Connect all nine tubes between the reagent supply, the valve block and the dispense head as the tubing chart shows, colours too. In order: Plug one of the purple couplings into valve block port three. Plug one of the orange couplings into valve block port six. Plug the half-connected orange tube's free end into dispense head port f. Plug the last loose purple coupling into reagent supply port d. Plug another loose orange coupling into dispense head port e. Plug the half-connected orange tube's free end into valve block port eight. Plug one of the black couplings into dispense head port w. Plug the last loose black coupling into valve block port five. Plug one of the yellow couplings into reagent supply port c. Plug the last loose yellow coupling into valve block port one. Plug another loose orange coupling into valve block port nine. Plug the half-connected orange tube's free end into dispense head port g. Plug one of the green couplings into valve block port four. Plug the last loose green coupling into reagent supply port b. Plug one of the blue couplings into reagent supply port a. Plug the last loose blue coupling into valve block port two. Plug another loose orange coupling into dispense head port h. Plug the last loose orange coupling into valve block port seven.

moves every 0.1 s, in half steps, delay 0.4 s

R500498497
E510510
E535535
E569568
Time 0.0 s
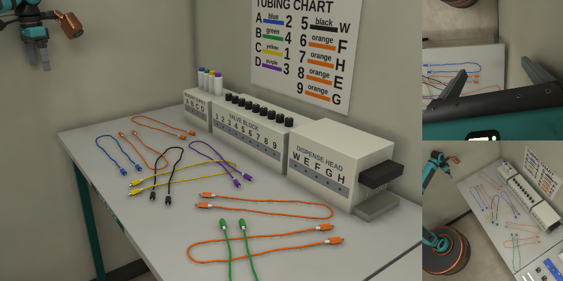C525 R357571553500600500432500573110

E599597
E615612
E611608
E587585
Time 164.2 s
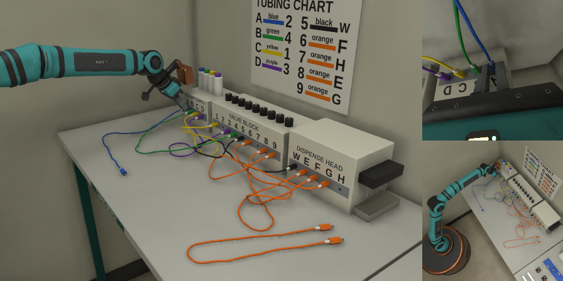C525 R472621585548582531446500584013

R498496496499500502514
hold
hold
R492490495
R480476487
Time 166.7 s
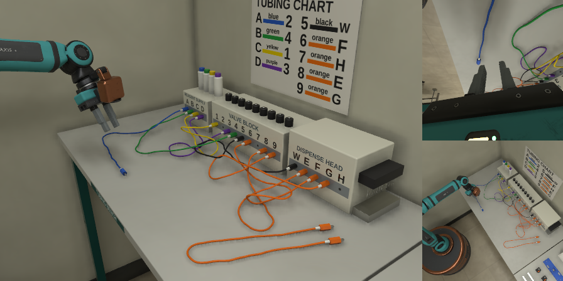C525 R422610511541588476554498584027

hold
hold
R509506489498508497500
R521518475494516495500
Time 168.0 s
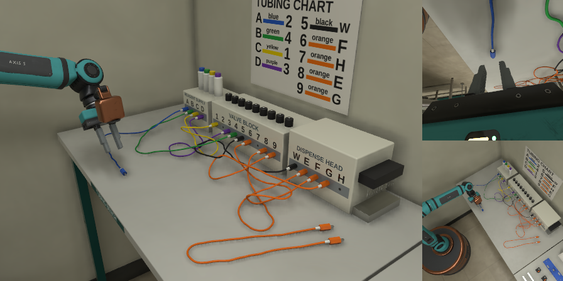C525 R428620491535583456579500562027

R498514499500500500473
R498502499500500500500
hold
R498498499
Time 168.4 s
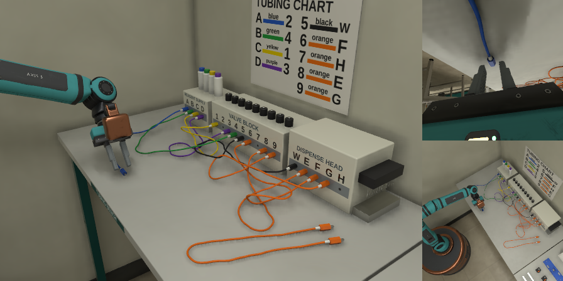C525 R432631486532580448585500552027

R498496499
R498478499
R498456499
R502422501500498500500
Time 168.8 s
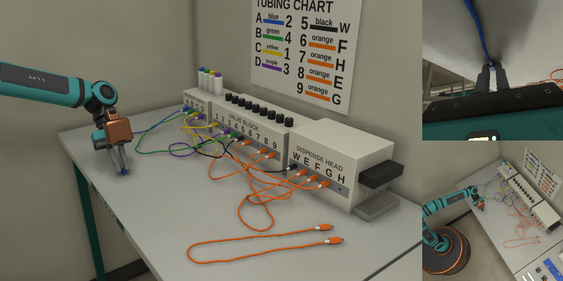C525 R432633486531579448585500552013

R507400507500492500500
R528394519500472500500
R551402535498450499500
R577422550499428497500
R592440561500414497500
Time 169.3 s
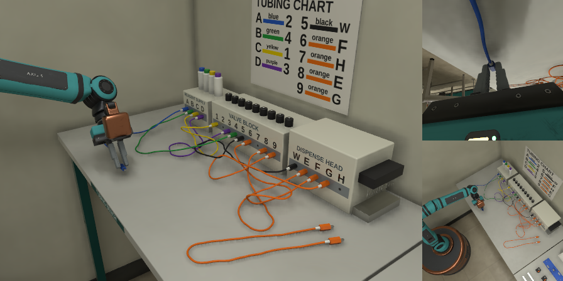C525 R432628486531580448585500552013

R602460568500404497500
R606474572500400497500
R608486576501400495500
R608492578502402495500
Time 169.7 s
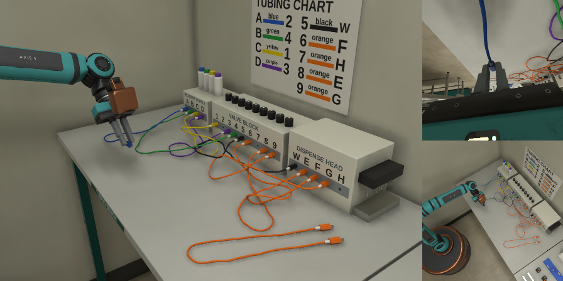C525 R440612491542580456571501570013

R606498575503406495500
R603502571504412496500
R605512572504418496500
R611524576503426496500
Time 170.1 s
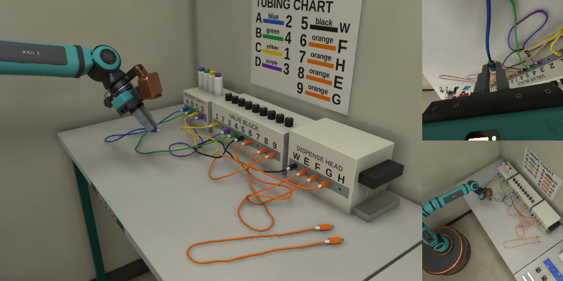C525 R457607503559580485523502597013

R610542574503440497500
R602560568503458497500
R580564555503476499500
R558558539501488498500
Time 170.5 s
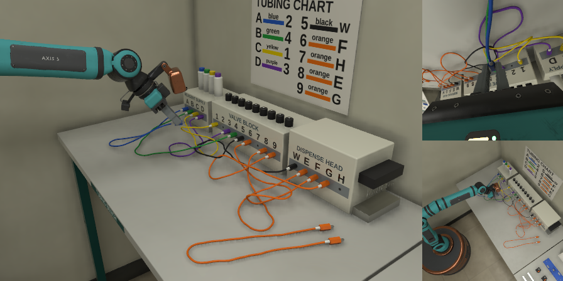C525 R474607516559579516472501596013

R533538523
R514520512
hold
hold
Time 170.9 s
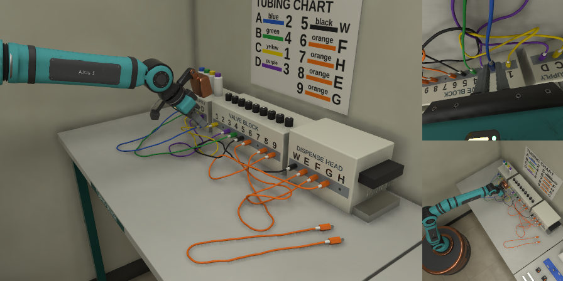C525 R492616527553578533446500584013

hold
hold
hold
hold
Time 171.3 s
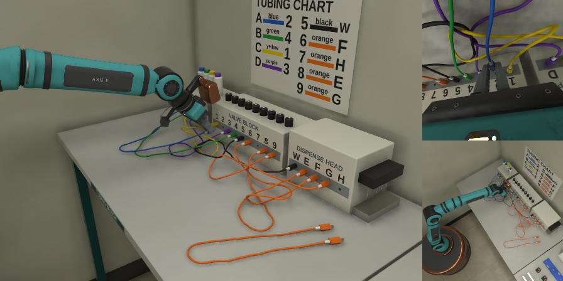C525 R496621530552578534445501583013

hold
R497496501
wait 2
R504496505499500504500
R512496511498502506500
R520496513497502508500
R522498517
R521496516498500503500
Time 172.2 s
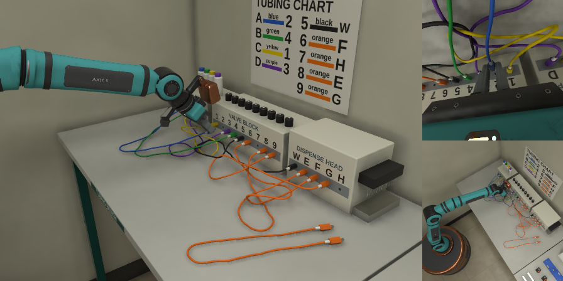C525 R496621531552578534445501583013

R521498516
R519494515
R522496514
R519496515
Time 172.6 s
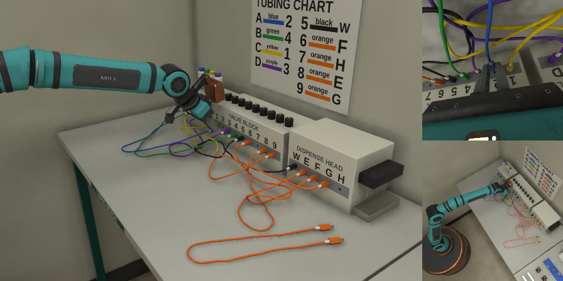C525 R500621533549581533445500584013

R517498514501500498500
R514498512
hold
R501498503
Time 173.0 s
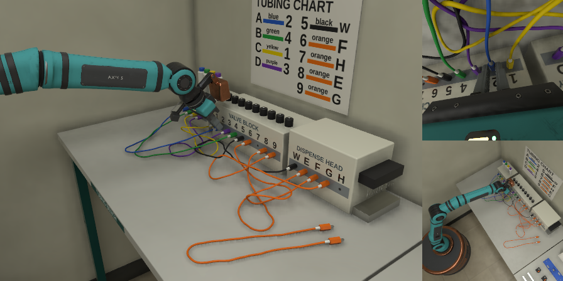C525 R503621535549581532445500584013

R494498498
R492498497
hold
hold
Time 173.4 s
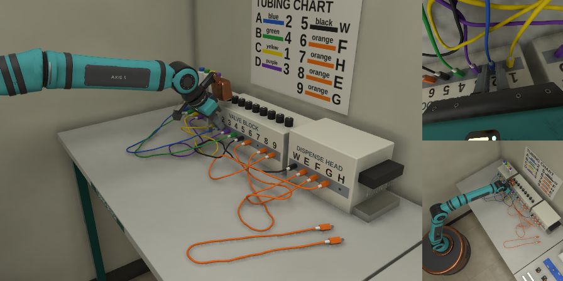C525 R504621536548582532445500584013

R494496498
hold
hold
R494496498499500502515
R494496498499500502514
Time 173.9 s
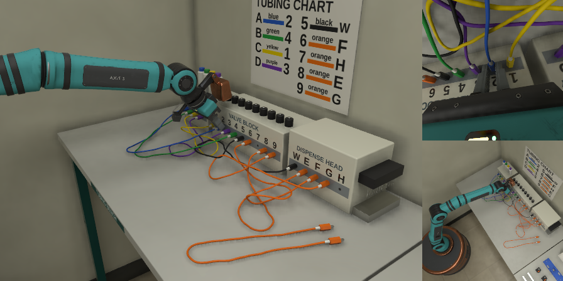C525 R504621536550580533445500584013

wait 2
R492490495
R480476487
R464454472
R452434452500502500500
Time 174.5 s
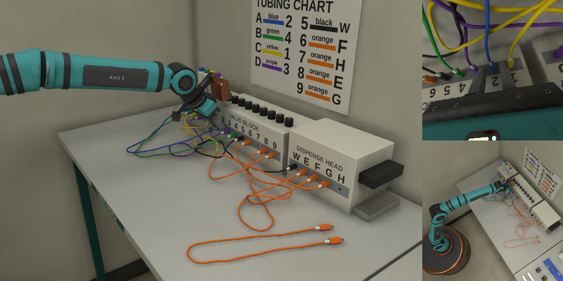C525 R504621536549581532445500584027

R464434427500504500500
R496446400501510498500
R533470378501514498500
R561488364500518500500
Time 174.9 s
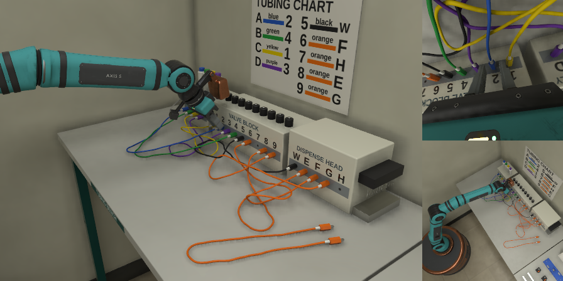C525 R502619535549581532445500584027

R575496356500518500500
R580496352499520497500
R581498350499520497500
R582498351499520497500
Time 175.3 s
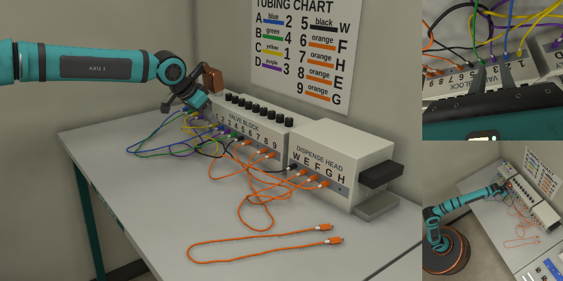C525 R499609519551580531449499586027

R583500351499520497500
R583500350499520497500
R582498349499520497500
R583498351501520498500
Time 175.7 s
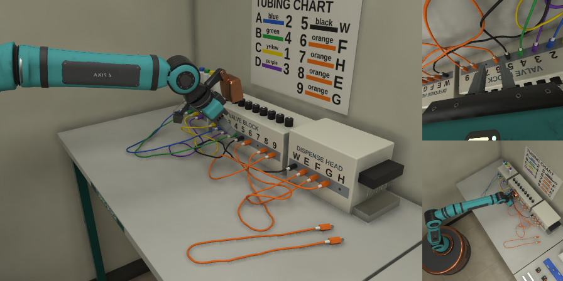C525 R513609495554580525459499591027

R582498350501520498500
R581498351499520498500
R580504352499520498500
R579514356499518498500
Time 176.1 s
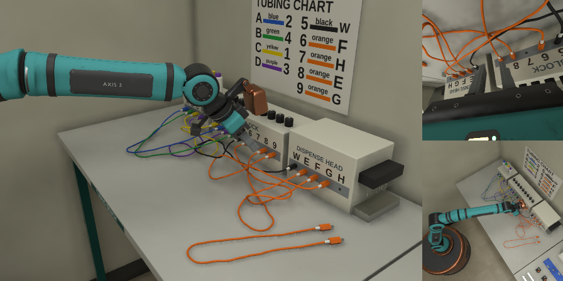C525 R527609470557580519469499595027

R575530364498514498500
R569548376
R557556398500506498500
R542552423
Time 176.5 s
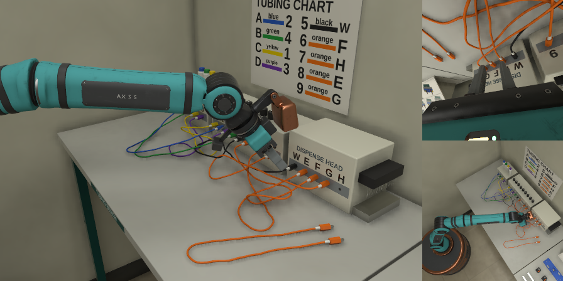C525 R539610448559579514479499598027

R525538451
R509518475
R502506488498500500500
R499498496
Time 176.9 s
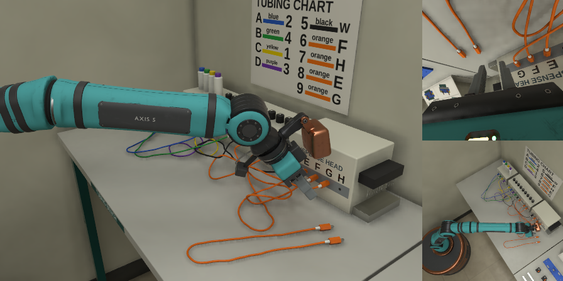C525 R553617424561579509486499599027

hold
hold
R506518503500498500500
R514540504500496498500
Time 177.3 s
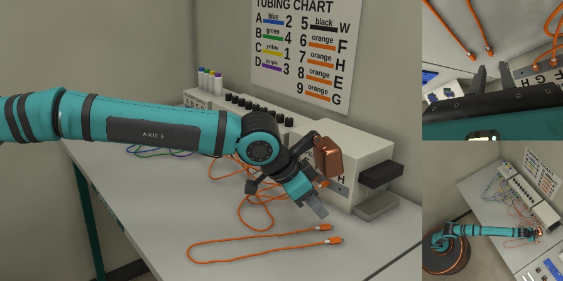C525 R557622417561579509487499599027

R518558502
R514558502
R506538501
R500518500500500500473
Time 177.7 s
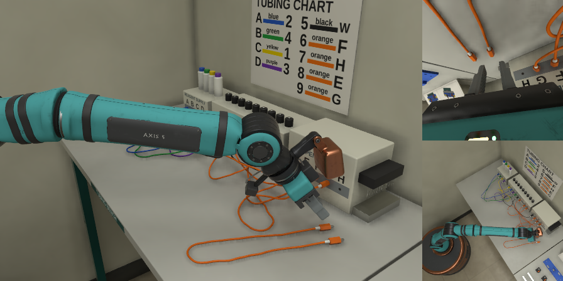C525 R557623417561579508487500599027

hold
hold
hold
R498494500
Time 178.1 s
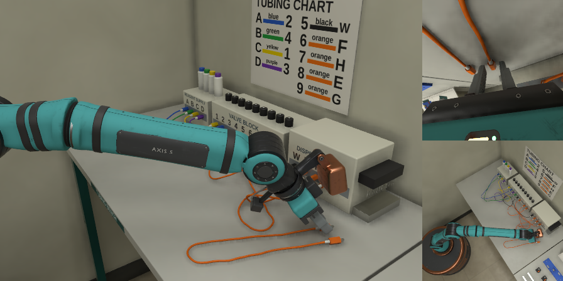C525 R560633418561579509485500599027

R498476500
R498450502500498500500
R495416503500494500500
R493394509500486500500
R484400524500466500500
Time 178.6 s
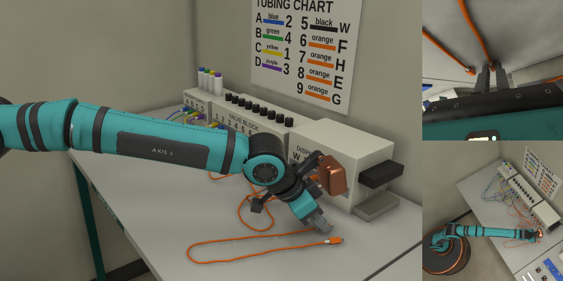C525 R560633417561579509485500599013

R481424539500444500500
R492470554500436500500
R508510559500442500500
R524538554500460500500
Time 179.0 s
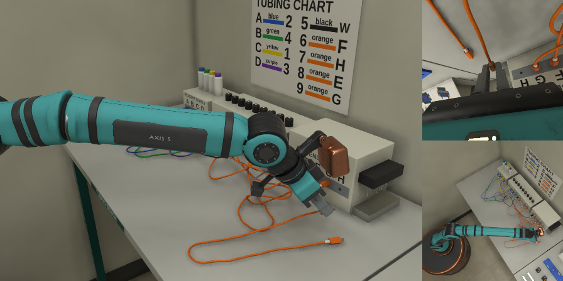C525 R559620418560579512481500598013

R528544540
R520530524
hold
hold
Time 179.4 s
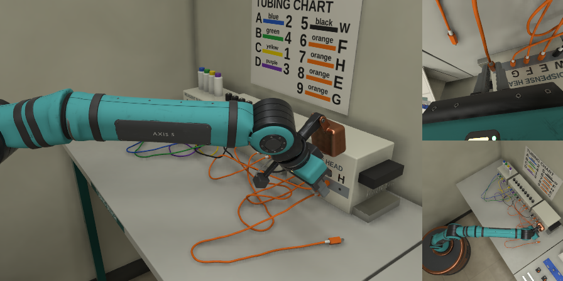C525 R559616427553579530450501587013

hold
R510496507
R522498514502500501500
R530498520
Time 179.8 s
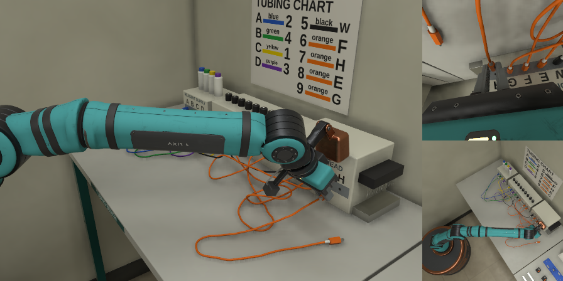C525 R563621431551579533445500583013

R530498520
R526496519
R522494517
R519496515
R517496514
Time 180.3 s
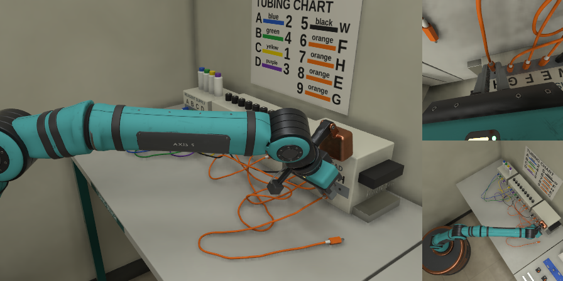C525 R566621432551579534445500584013

R514496512
hold
R501496503
R494498498
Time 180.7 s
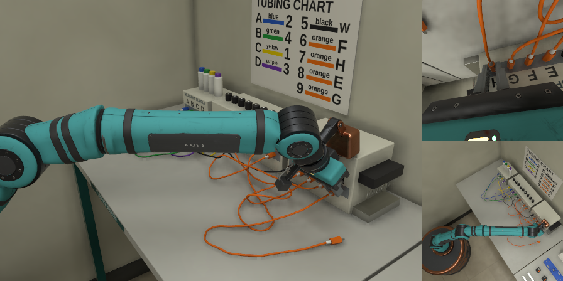C525 R569621435550580534445499583013

hold
R492496497
R494496498
hold
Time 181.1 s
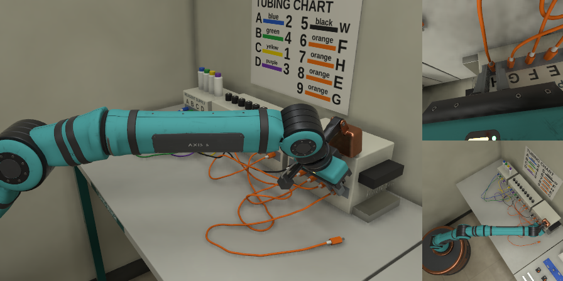C525 R570621436550580534445499583013

hold
R494496498499500502515
R494496498499500502514
hold
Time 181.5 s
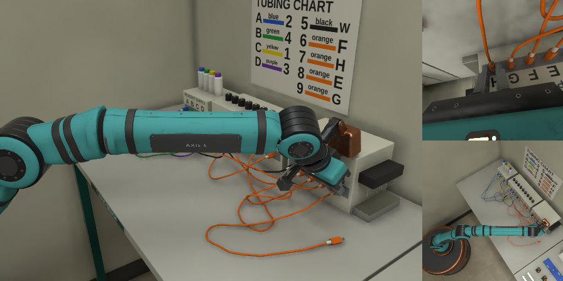C525 R570621436551579534445500584013

hold
R492490497
R481476490
R463458476
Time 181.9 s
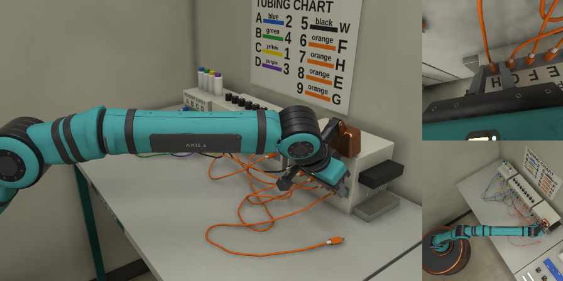C525 R570621435551579534445499584027

R446440458500504500500
R444448437500514500500
R452474416501528498500
R469510403501542498500
R483540396501550498500
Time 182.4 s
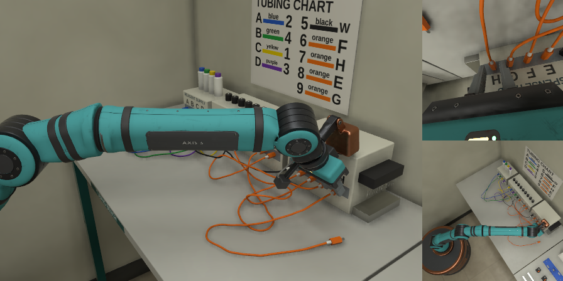C525 R569620434551579534445499584027

R490548402498550499500
R494544418498544499500
R494528446498530499500
hold
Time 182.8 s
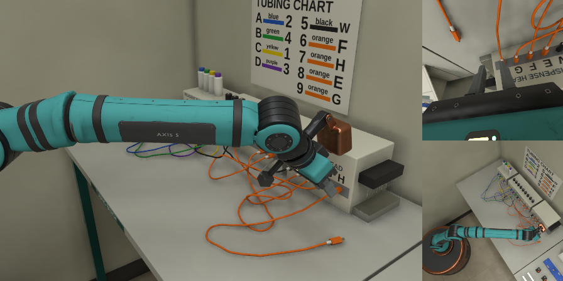C525 R560614421555579527457499590027

R496504487
hold
R498496498500502500500
R498496500
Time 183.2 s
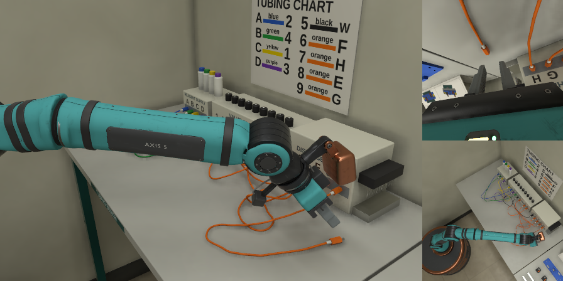C525 R559621407560579513481499598027

hold
hold
R506510503500492498500
R512524504498484498500
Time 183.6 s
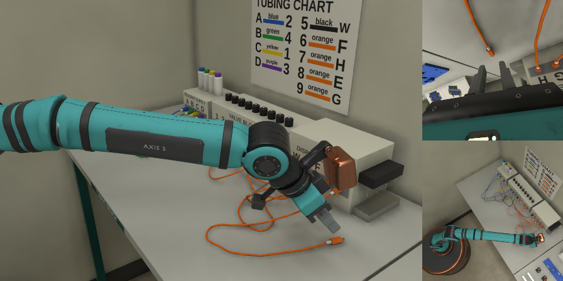C525 R559622406561579511483500599027

R516540503498480500500
R516546503498480500500
R508542502
R504536501
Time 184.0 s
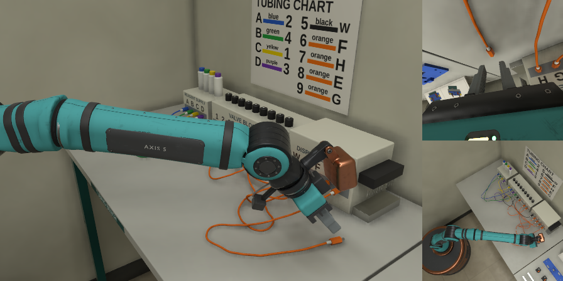C525 R559623406561579512482499598027

R500522500
R498508499500500500473
hold
hold
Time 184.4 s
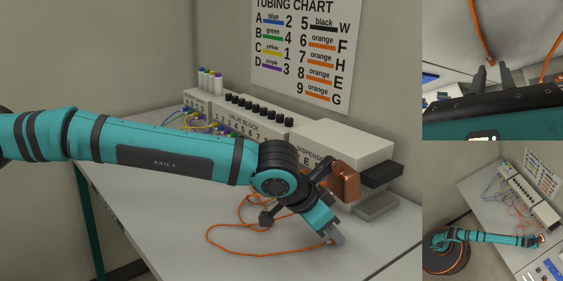C525 R562631406559579517472501596027

hold
R496492501
R496476501
R496454501
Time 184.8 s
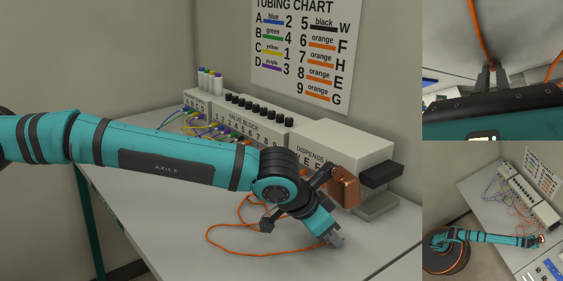C525 R562633406559579517472501596013

R493422504500498500500
R485398510
R458392529500494500500
R431402550500492500500
R402422574500488500500
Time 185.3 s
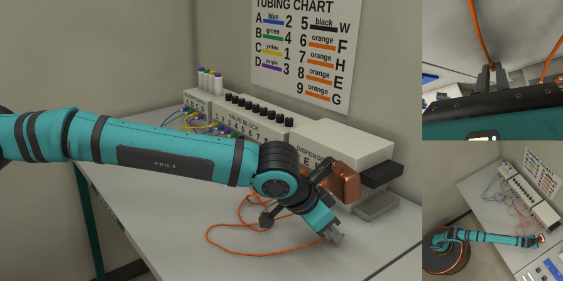C525 R562630406559579517472501596013

R388440594502486501500
R384460610502484501500
R387474623502482501500
R393486630500482500500
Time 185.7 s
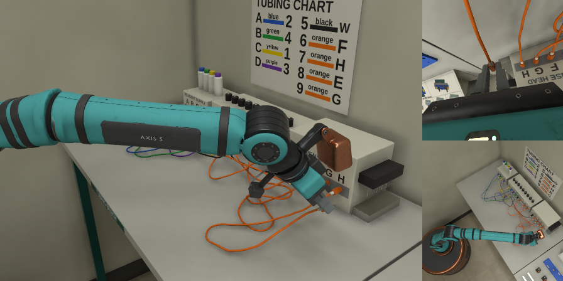C525 R555613412559579519469501595013

R400490636500482500500
R406496640500484500500
R413500644502484501500
R424506650502486501500
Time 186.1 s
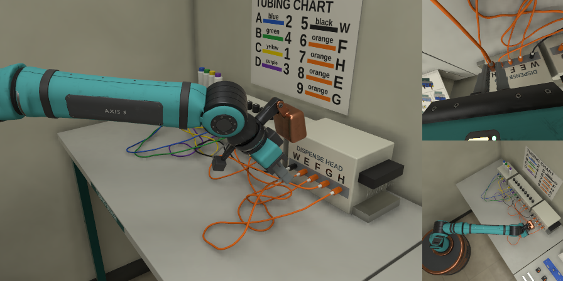C525 R539607427557578524461500592013

R435510654502486501500
R456518655500488500500
R478528652500490500500
R502544635500492500500
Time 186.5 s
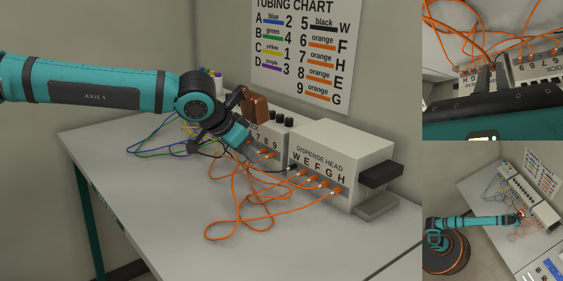C525 R521607453555578529452501588013

R521556613
R530558579
R531550551
R520530525
